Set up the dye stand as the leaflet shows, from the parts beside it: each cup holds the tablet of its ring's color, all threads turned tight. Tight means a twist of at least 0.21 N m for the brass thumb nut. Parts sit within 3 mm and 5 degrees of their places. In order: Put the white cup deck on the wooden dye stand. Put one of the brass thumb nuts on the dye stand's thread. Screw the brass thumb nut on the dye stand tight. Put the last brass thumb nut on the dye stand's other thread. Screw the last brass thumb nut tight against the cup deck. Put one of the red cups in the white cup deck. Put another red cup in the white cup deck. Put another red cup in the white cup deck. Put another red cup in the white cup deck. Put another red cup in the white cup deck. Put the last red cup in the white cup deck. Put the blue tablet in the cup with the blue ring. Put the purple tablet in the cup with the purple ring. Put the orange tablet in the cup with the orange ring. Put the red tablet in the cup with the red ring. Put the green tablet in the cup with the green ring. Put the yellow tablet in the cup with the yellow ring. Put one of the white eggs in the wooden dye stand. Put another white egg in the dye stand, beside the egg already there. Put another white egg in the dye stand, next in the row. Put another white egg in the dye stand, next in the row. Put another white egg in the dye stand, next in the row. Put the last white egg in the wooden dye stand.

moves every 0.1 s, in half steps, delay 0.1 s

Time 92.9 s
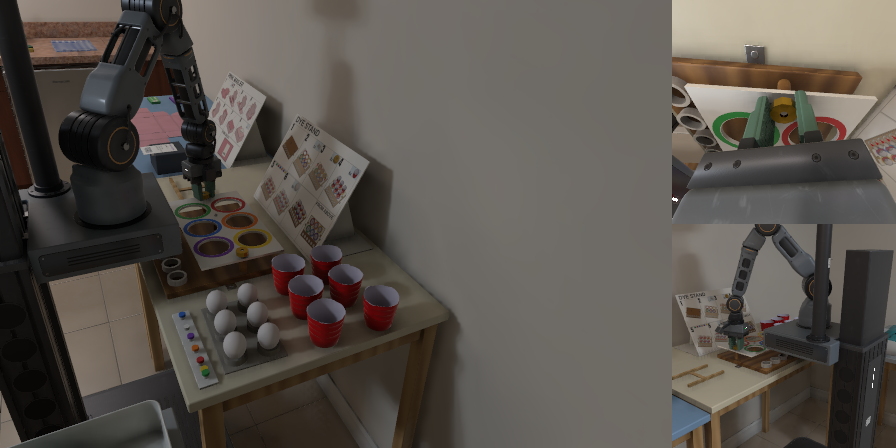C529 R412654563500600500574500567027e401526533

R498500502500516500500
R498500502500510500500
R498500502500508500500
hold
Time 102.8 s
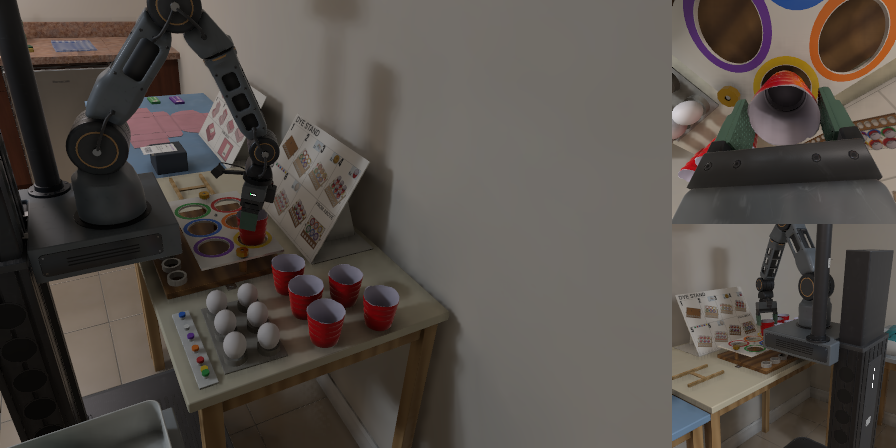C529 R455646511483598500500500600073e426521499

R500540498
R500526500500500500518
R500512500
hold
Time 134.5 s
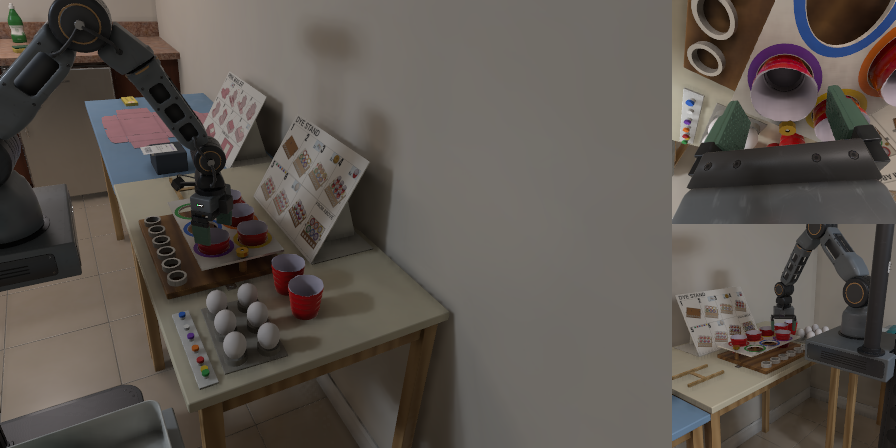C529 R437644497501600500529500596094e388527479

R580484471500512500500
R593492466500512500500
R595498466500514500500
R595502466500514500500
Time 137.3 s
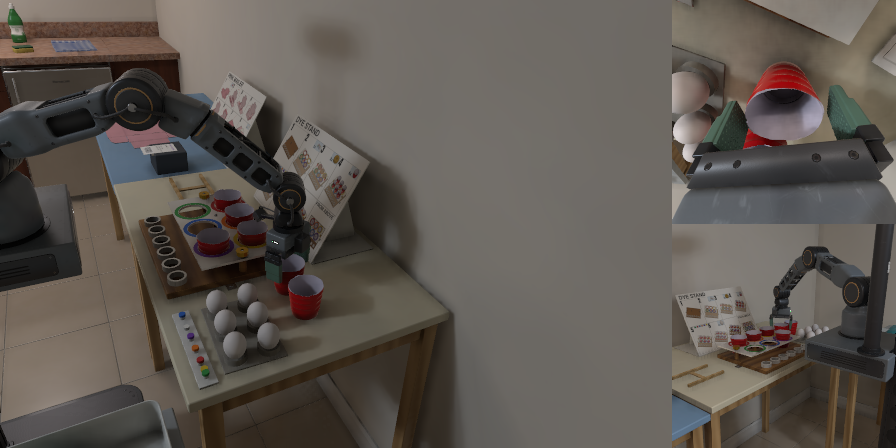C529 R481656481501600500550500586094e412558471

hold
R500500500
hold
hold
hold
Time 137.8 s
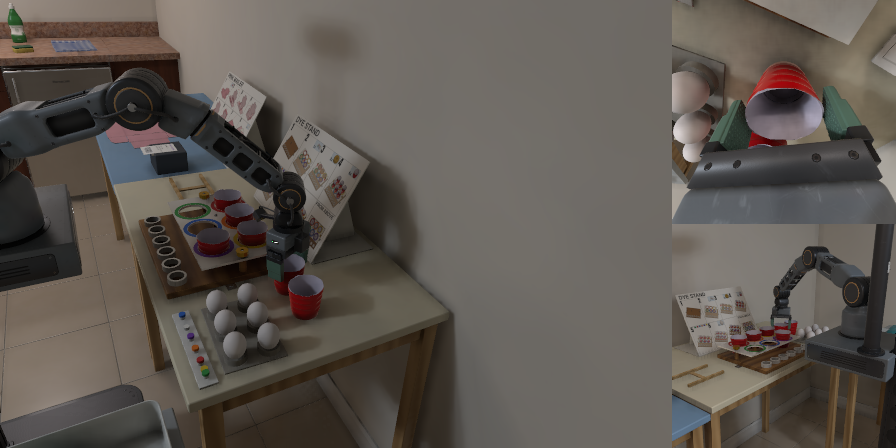C529 R481656481501600500550500586078e412558471

hold
hold
R496474501500500500495
R490448500500498500500
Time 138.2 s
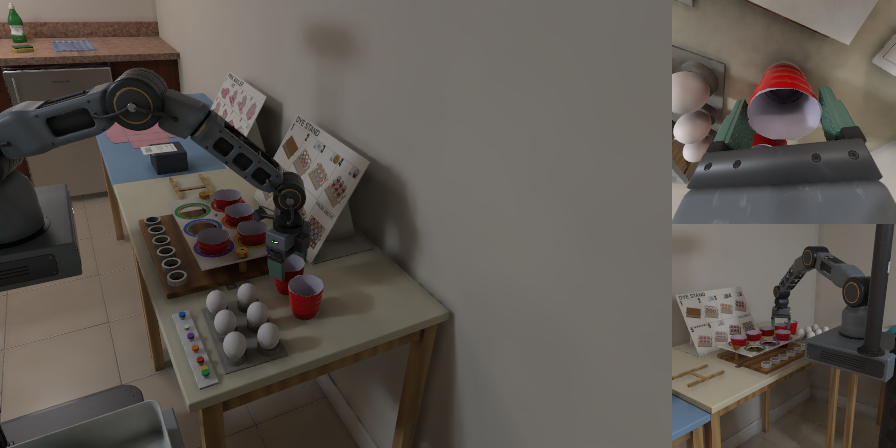C529 R481656481500600499550500586074e411557471

R468428503500494500500
R444424508500492500500
R425428514500490500500
R414438518498490502500
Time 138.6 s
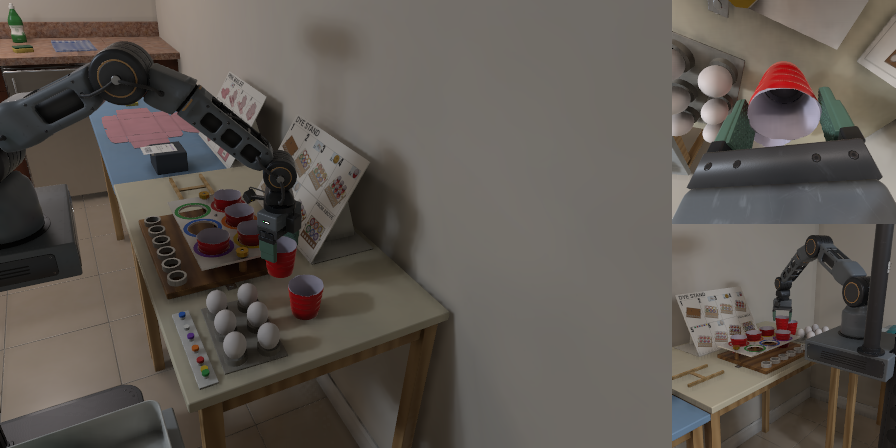C529 R472640482502600500547500589073e401539471

R410448527498492502508
R407456534500492502500
R407464542500490502500
R410472550500490502500
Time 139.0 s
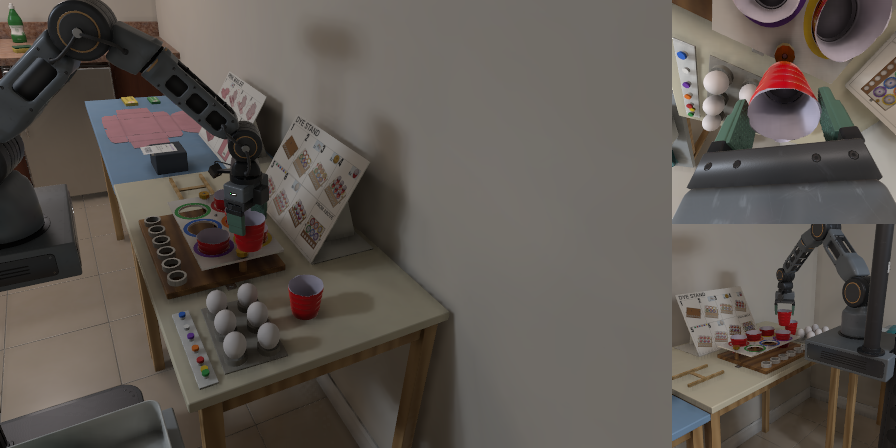C529 R453629488501600500540500592073e387524473

R415480561500492502500
R416486569500492502500
R422498576500492502500
R431510580500490500500
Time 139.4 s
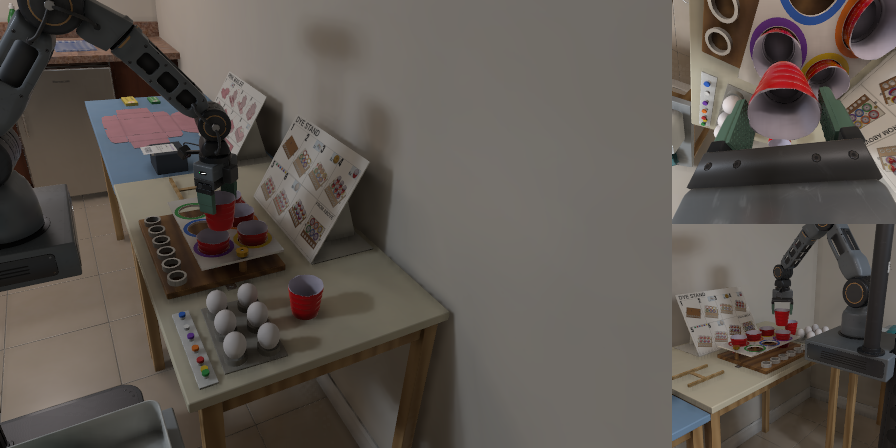C529 R435625502501600500534500594074e376518478

R442530582500490500500
R453546575500492502500
R470552549500494502500
R485548524502494500500
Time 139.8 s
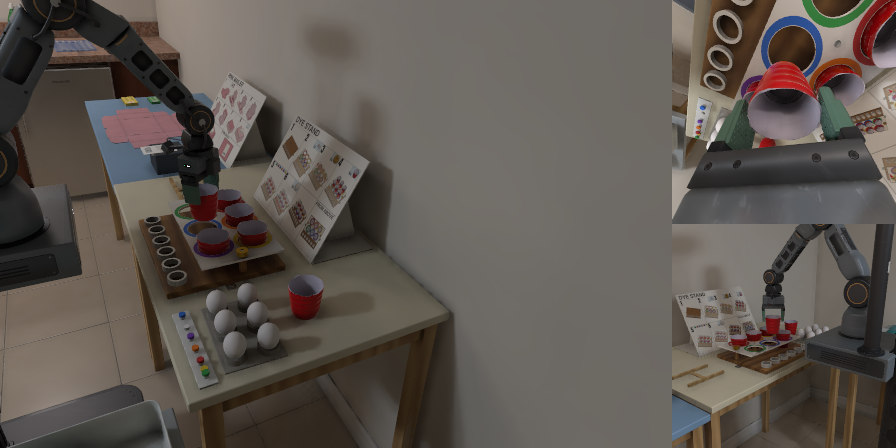C529 R423633519501600499528501596074e375521487

R494530509
hold
hold
hold
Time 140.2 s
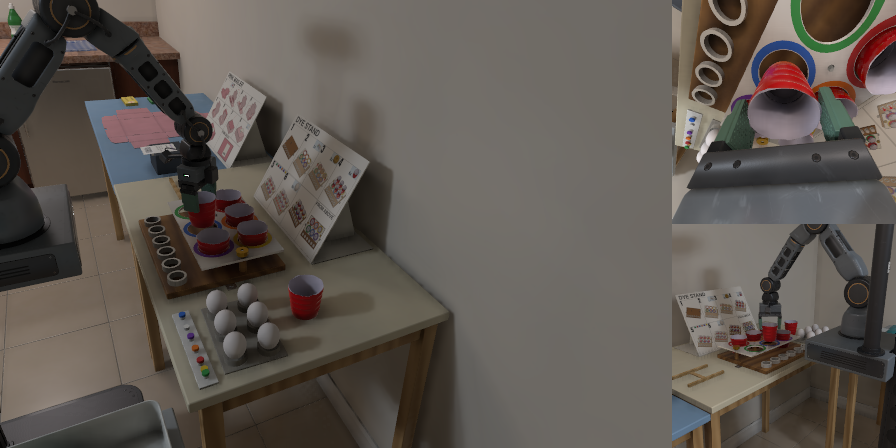C529 R422638521501600500526500596074e377523488

R500522500
R500546500
R500556500
R500552500500500500500
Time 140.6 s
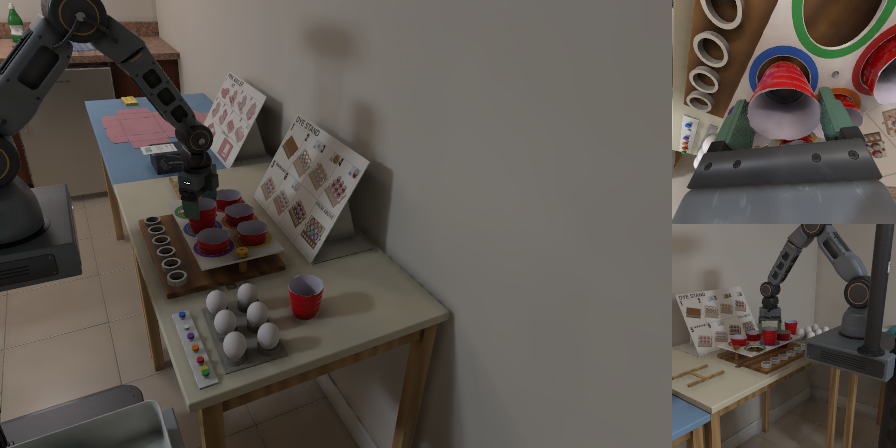C529 R422646521501600500526500596074e381527491

R500540500
R500526500500500500517
R500512500
hold
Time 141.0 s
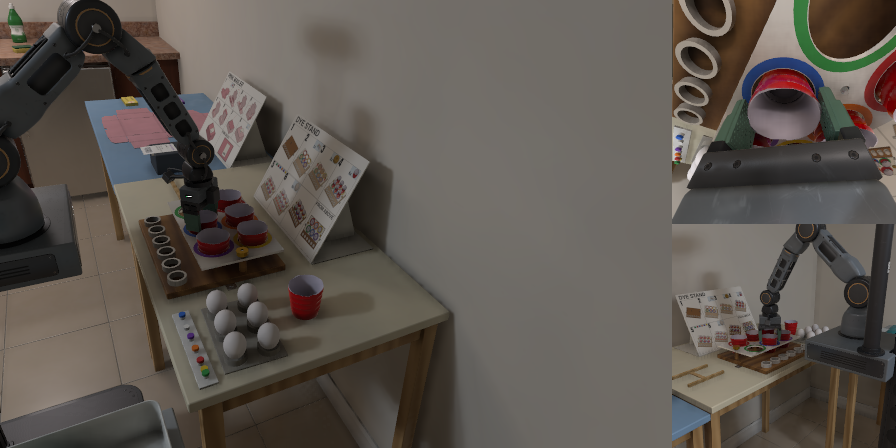C529 R422652521501600500526500596074e384531494

hold
hold
hold
hold
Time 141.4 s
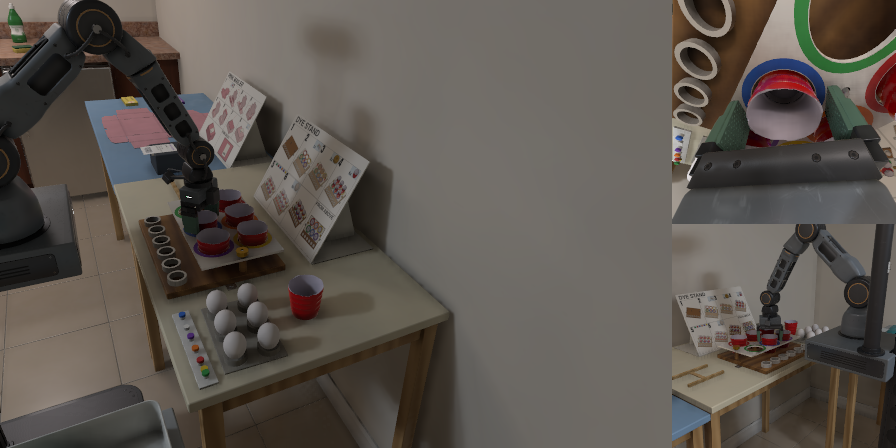C529 R422652521501600500526500596091e384531494

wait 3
R500478500
R502456498500500500503
R512458489
R530470475
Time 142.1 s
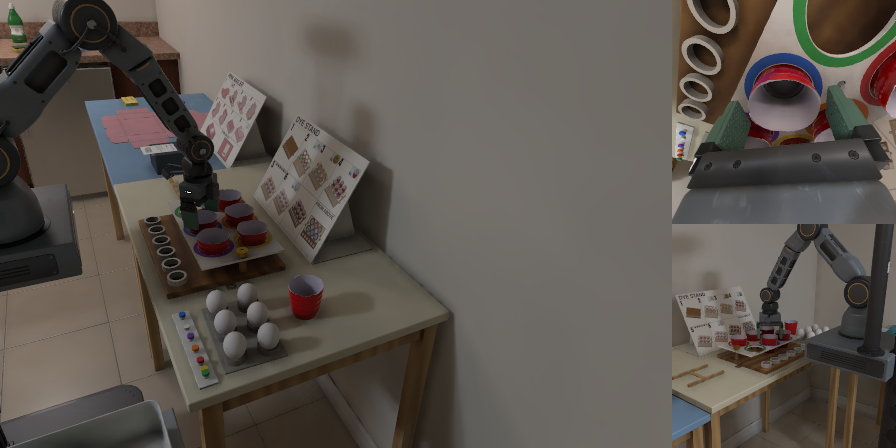C529 R422646520501600500526500597091e381527491

R554480458
R573486440
R582492432
R585496429
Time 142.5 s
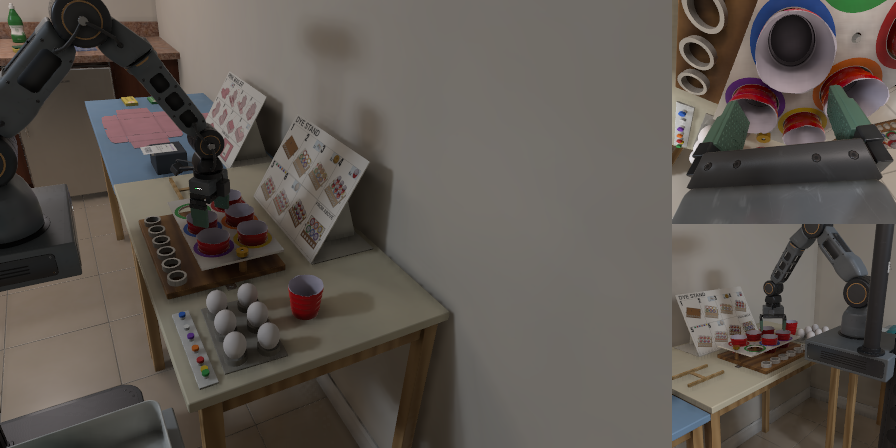C529 R435642510501600500526500596094e387528484

R583496429
R583498429
R585500429
R585502431
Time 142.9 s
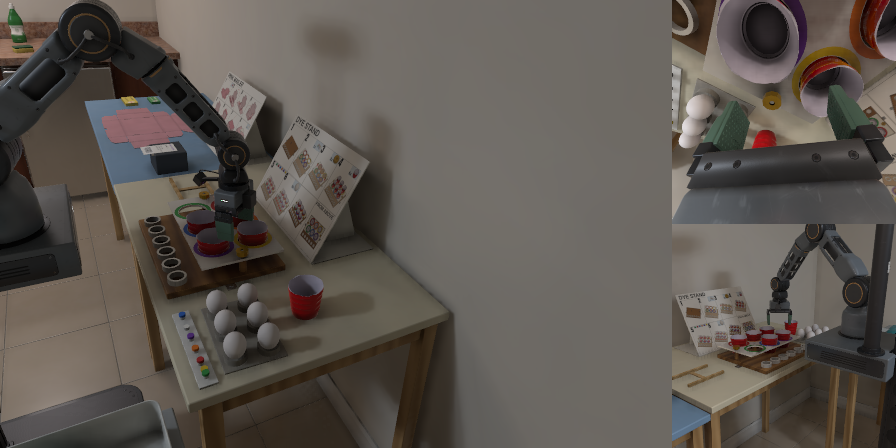C529 R453641494500600500526500596094e395533476

R585502431
R583504429
R583506429
R584508431
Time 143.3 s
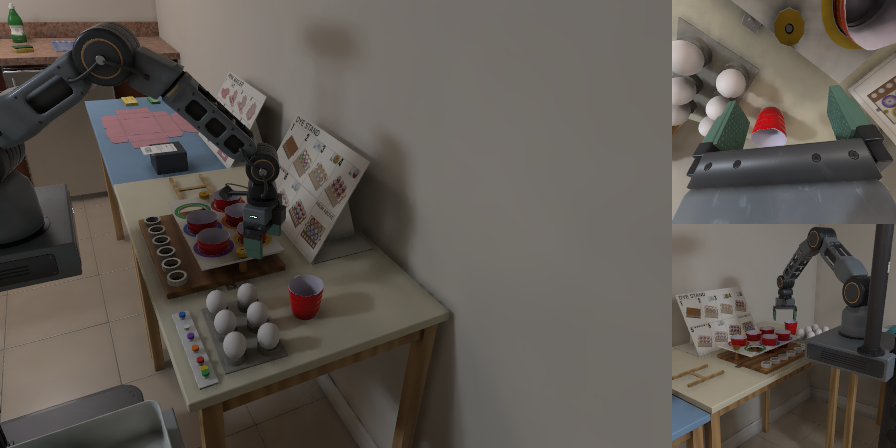C529 R471642478500600500526500596094e404543468

R584510431
R580514436
R563518450
R542520467
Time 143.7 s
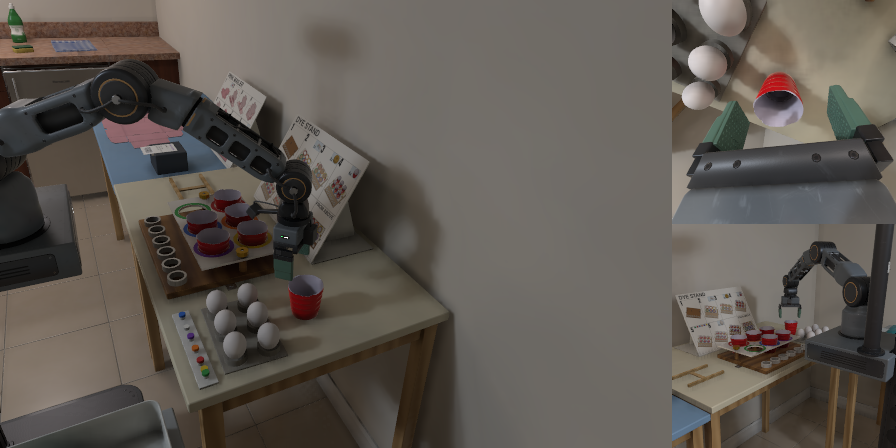C529 R489644463500600500526500596094e413559461

R521512483
hold
hold
hold
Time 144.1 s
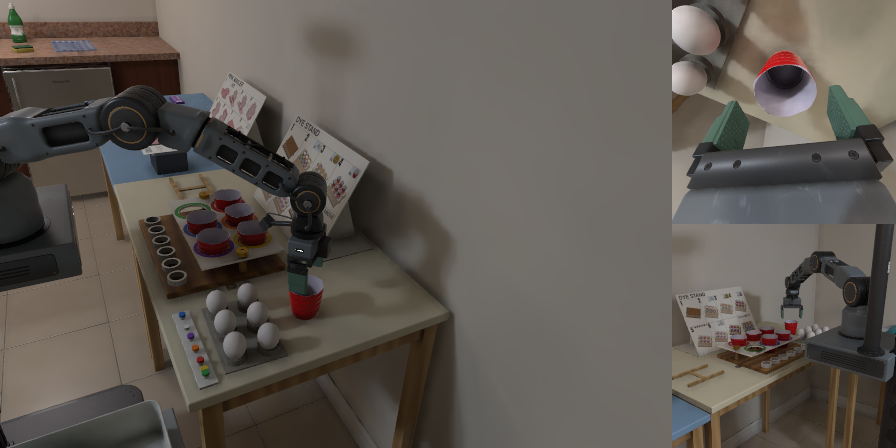C529 R492646459500600500526500596094e414563460

hold
hold
R500524502
R500548502
R500550502
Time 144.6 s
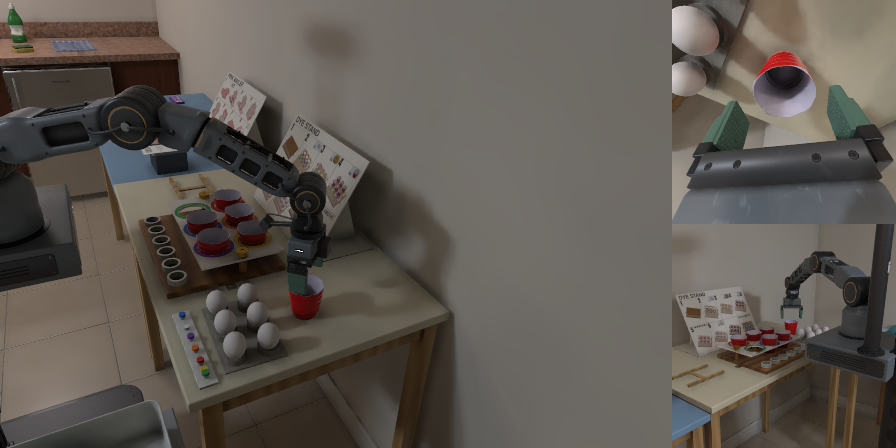C529 R492650460500600500526500596094e415567461

R500534500
R500518500
hold
hold
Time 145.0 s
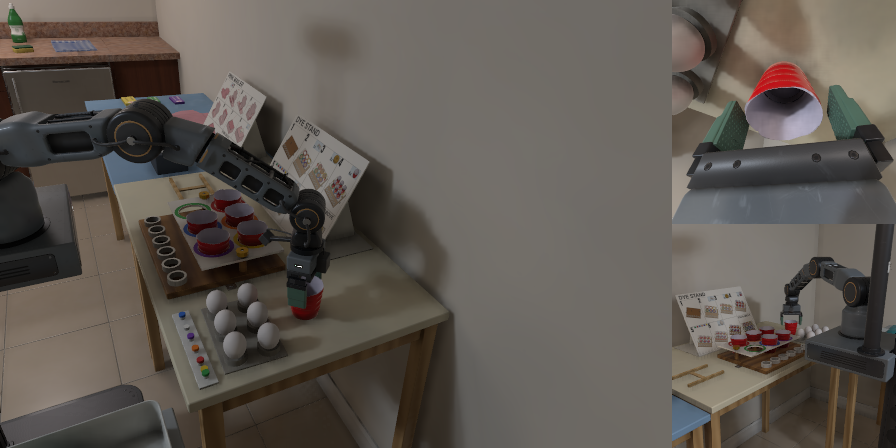C529 R493657460500600500526500596094e416570461

R500498500500500500478
R500500500
hold
hold
hold
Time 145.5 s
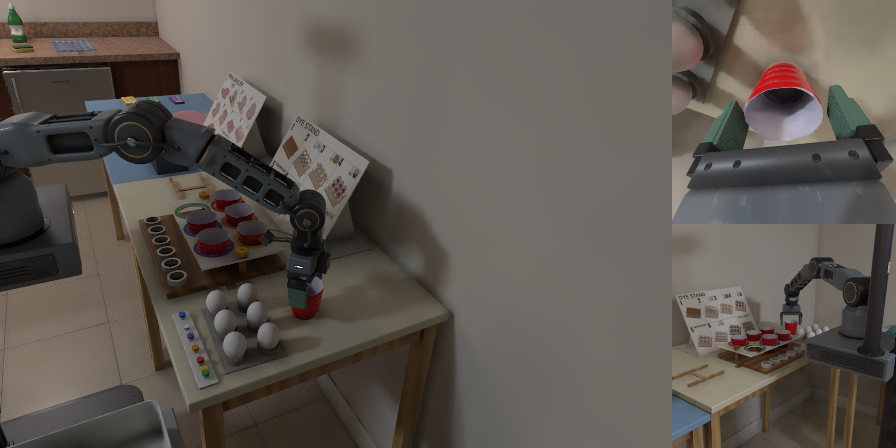C529 R493657460500600500526500596086e416570461

hold
hold
hold
hold
hold
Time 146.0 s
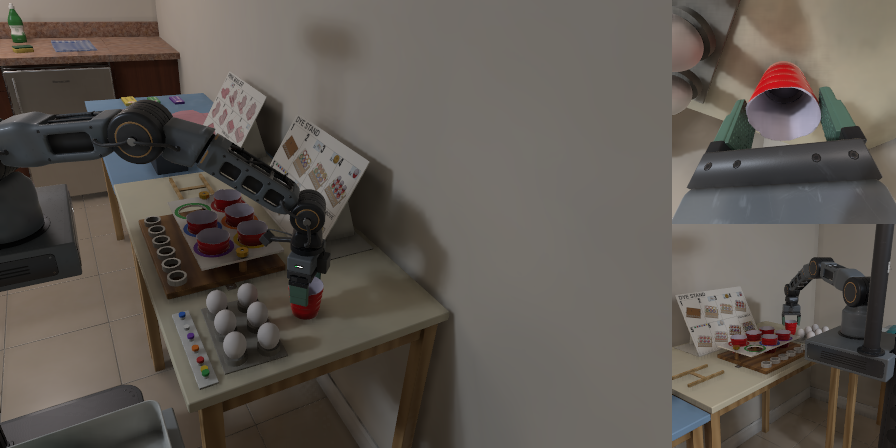C529 R493656460500600499526500596074e416570461

R497474503500500500496
R490448510
R469432529
R449432548
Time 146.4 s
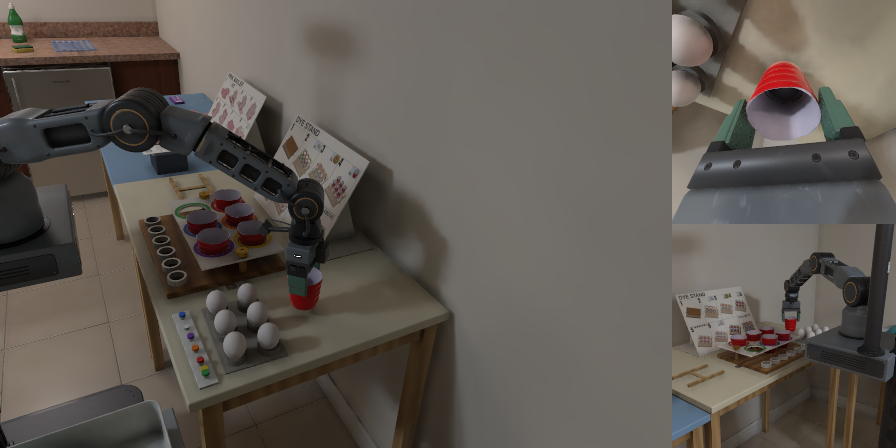C529 R490647463501600500526500596074e413560462

R437436560
R431448568
R427458571
R425464571
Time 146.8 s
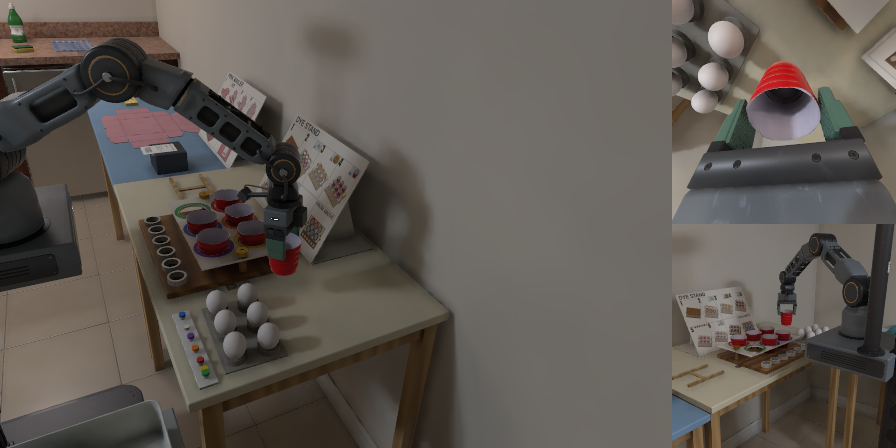C529 R473634479501600499526500596073e403541469

R424468573
R422472576
R422476576
R422480574
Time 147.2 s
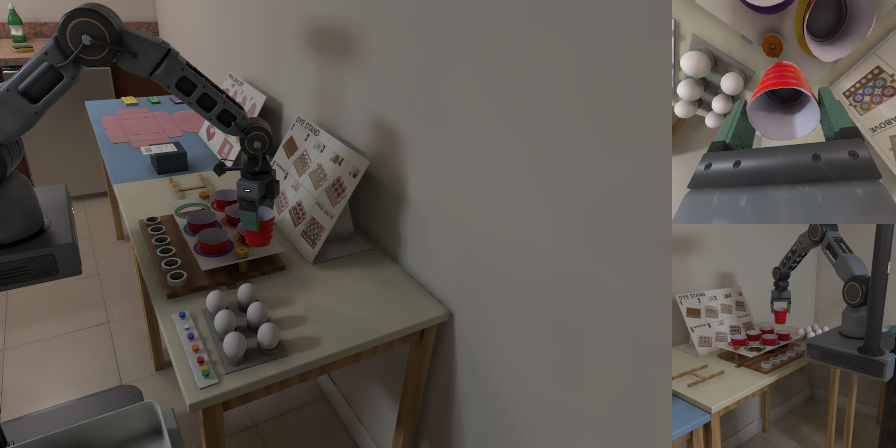C529 R459629494501600499526500596073e392530476

R422484576
R422486576
R420490576
R420494576
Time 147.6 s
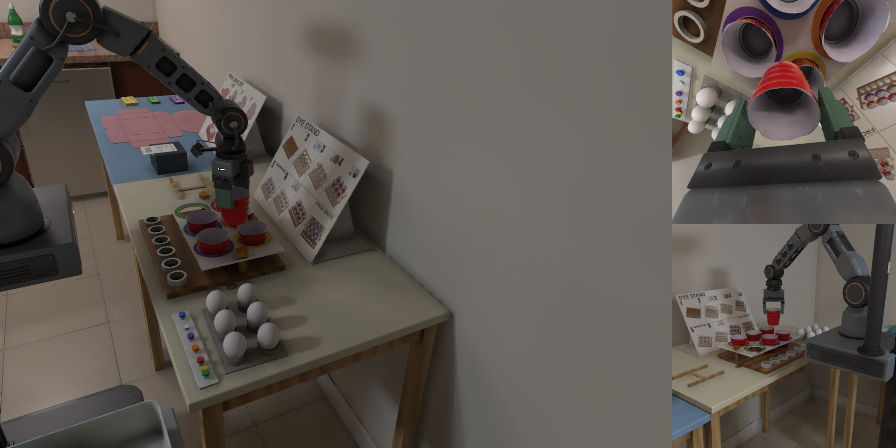C529 R442626511501600499526500596073e381523482

R421498578
R422500578
R422508576
R422516576
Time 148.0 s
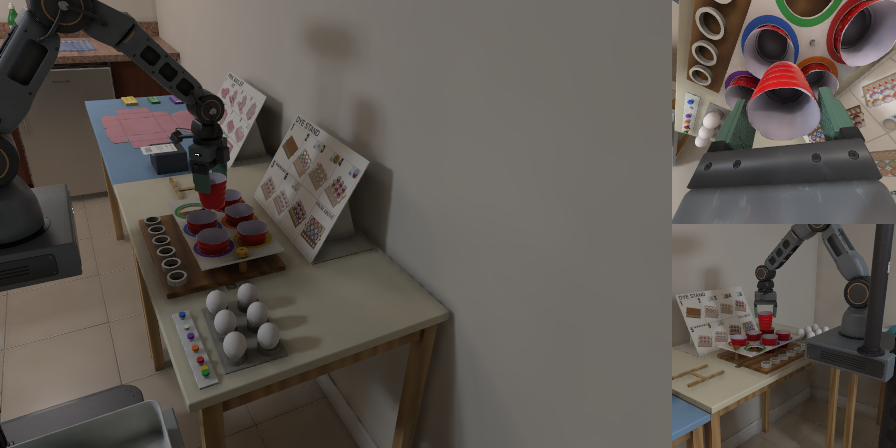C529 R422627530501600499526500596073e373521488

R426530573
R432540566
R454546544
R476546523
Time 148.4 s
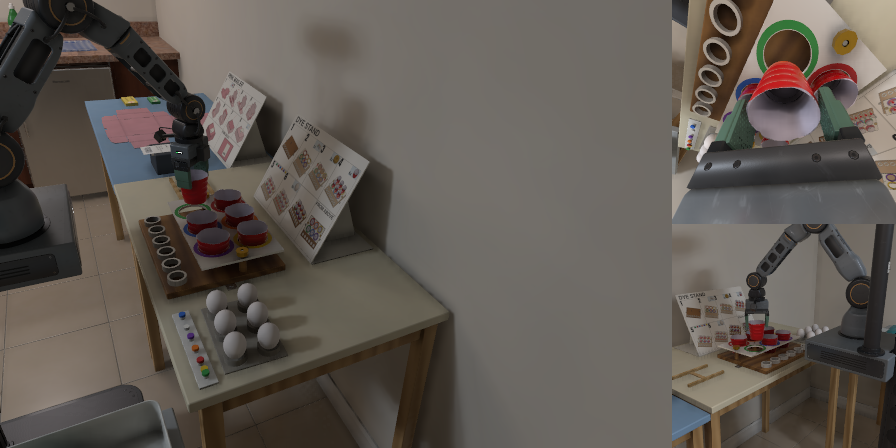C529 R411634541501600499526500596073e371524497

R491530508
hold
hold
hold
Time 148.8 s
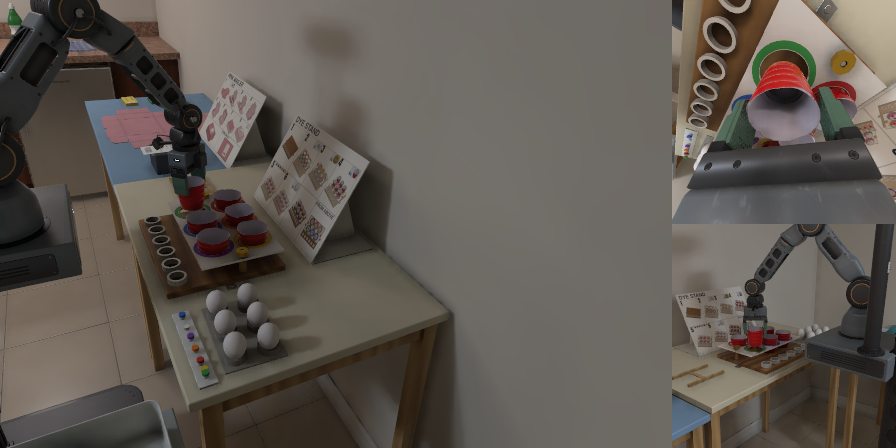C529 R410638542501600500526500596073e371525499

R502524500
R500546500
R500556502
R500552502500500500500
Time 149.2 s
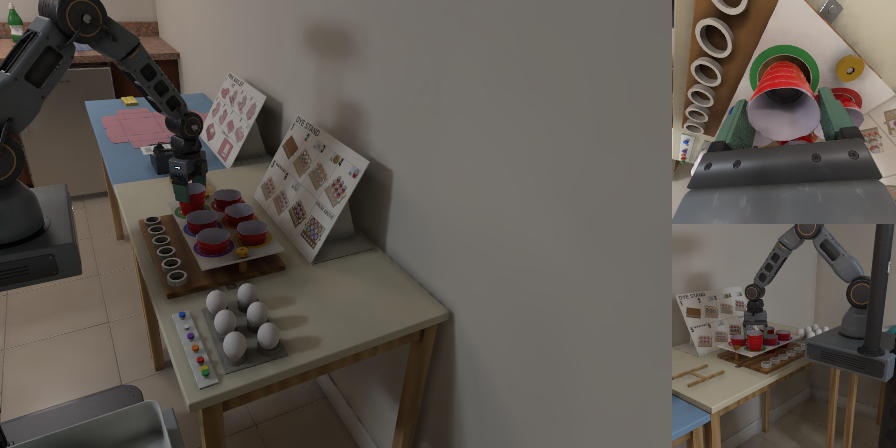C529 R410647543500600499526500596073e374530502

R500540500
R500526500500500500518
R500512498
hold
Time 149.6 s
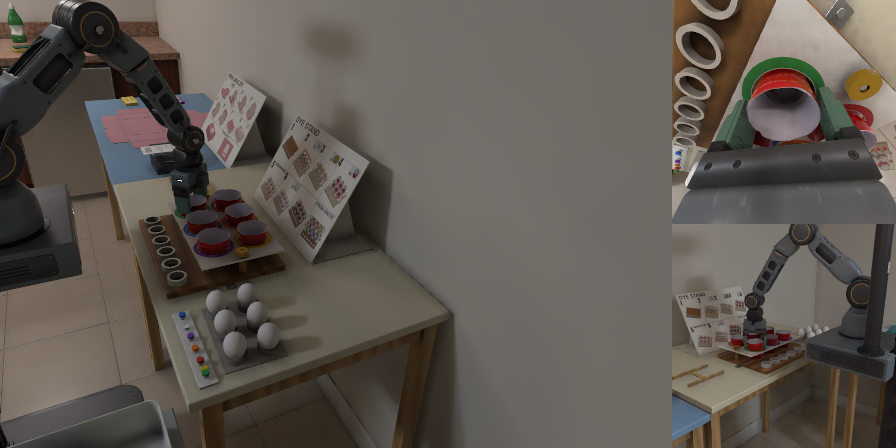C529 R410652543500600499526501596078e377533505

hold
hold
hold
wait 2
R500478500
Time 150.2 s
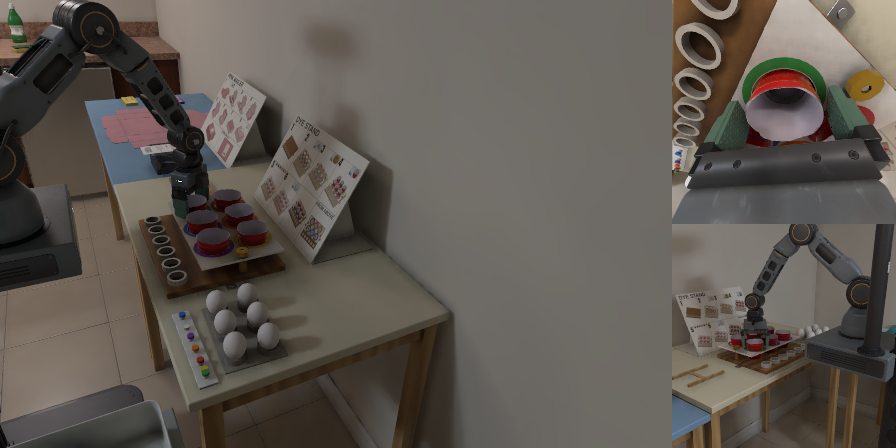C529 R410652542500600499526500596091e377533505

R502458498500500500460
R503458485500498500460
R507468468500498500460
R513476438500496500500
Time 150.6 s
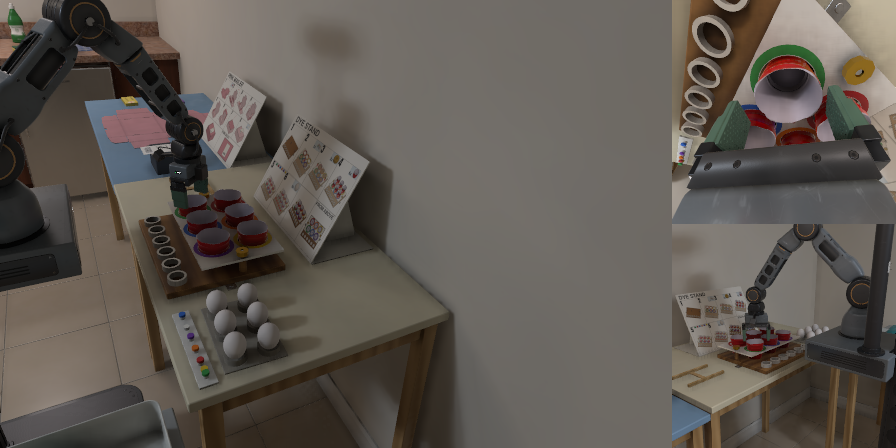C529 R410644539500600500525500597091e374528500

R518482412500494500500
R521488397500492500460
R523492395498492500460
R523496395498492500460
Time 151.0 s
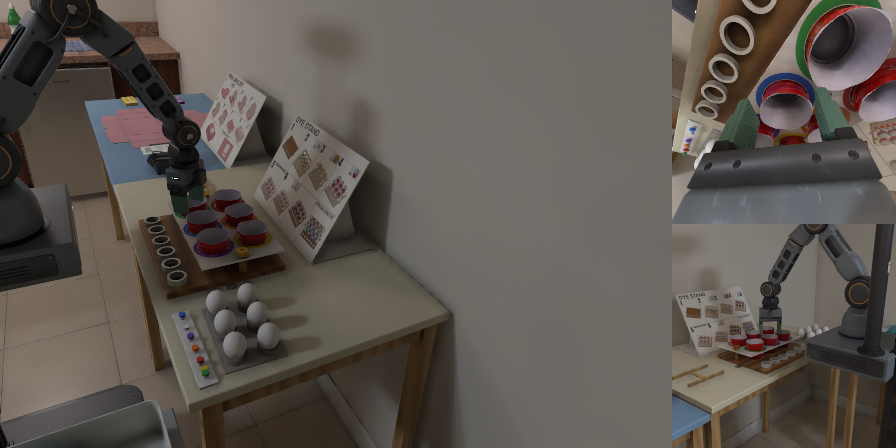C529 R415641518500600500520500598058e375522488

R521498395500492500466
R520500393500492500500
R523504395498492500500
R523508395498492498500
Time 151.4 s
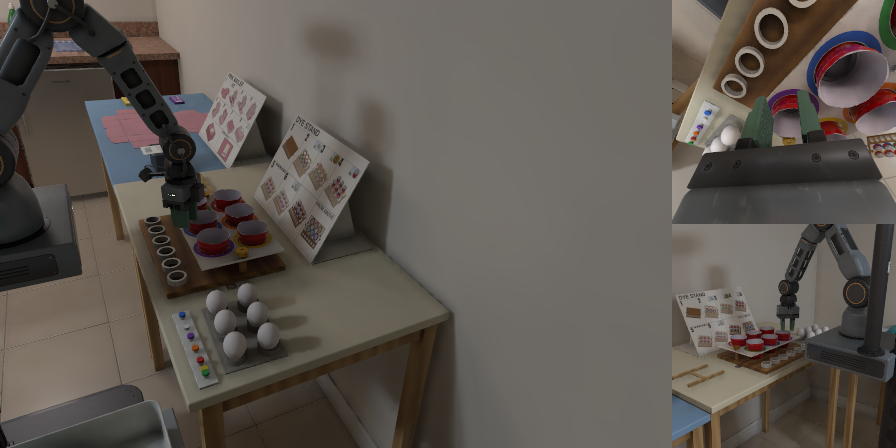C529 R419641495500600500514500599024e377519477

R523510395498492498500
R522512393498492500500
R523518395500492500500
R523526397500492500500
